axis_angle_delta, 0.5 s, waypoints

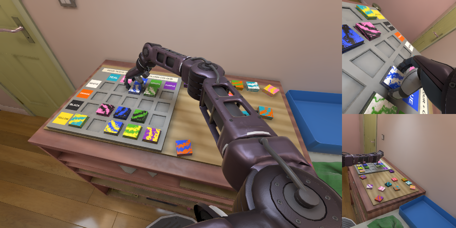R 669 -184 919, 0 0 -100, 69 72 0, 51, tips 13 6 104, 20 70 105, 5 70 105, -8 34 48, -19 34 43. Base. Head -31 50. Camera 117 -42 1373, 56 -34 -76, -52 -86 0

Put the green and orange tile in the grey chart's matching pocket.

position: -0.9 -2.2 2.9; rotation: -0.04 0.02 -1.00 4.3; gripper: 6.2; thumb: 0.0 -0.4 0.0; index: 0.0 0.7 0.0; middle: 0.0 0.7 0.1; ring: 0.0 0.0 0.7; little: 0.1 -0.1 0.5
base: 0.0 0.0 0.0
head: 0.1 0.0
